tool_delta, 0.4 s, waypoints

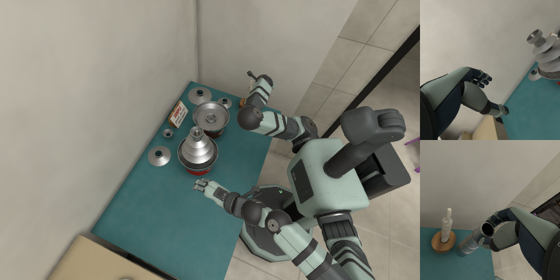R 304 888 841, -16 95 27, 84 -2 54, 26, tips 13 19 104, 20 58 105, 5 57 105, -8 36 47. L 7 753 238, -39 90 21, 74 44 -52, 65, tips 13 0 105, 17 -78 105, 3 -78 105, -11 -79 102. Base. Camera 1135, 2 86 51, 100 -2 0

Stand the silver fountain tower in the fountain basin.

R531467469515504449485t501514497i499493499m500494498r500500500 L500500500500500500499t500499500i500501500m500500500r500501500 B500500500
